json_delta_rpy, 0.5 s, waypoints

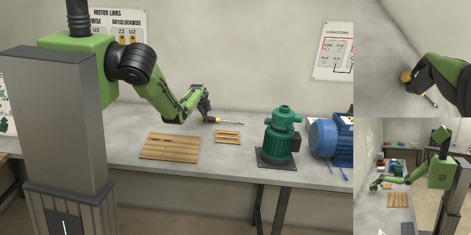R 685 -276 19, 6 -32 -95, 98 18 0, 16, tips 15 25 124, 15 68 125, 6 44 66, -10 40 59. Base. Camera -756 -536 767, 85 25 -46, 29 -96 2

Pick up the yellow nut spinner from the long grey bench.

{"arm": {"position": {"x": -0.1, "y": -0.2, "z": 85.1}, "rotation": {"roll": 0.1, "pitch": 0.0, "yaw": -1.2}, "grip": 0.01, "thumb": {"thumb_x": 0.9, "thumb_y": 9.0, "thumb_z": -1.8}, "index": {"index_x": 1.0, "index_y": -8.4, "index_z": -1.8}, "middle": {"middle_x": 0.0, "middle_y": 1.0, "middle_z": -3.1}, "ring": {"ring_x": 0.0, "ring_y": 0.7, "ring_z": -1.3}}}
